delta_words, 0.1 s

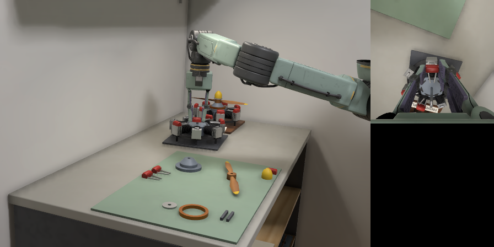R 57 330 1462, 0 100 0, -100 0 5, 29. Base. Camera 442, 1 24 97, 100 -5 0

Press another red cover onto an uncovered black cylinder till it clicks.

R down 9 near 1 close 12 B500500500
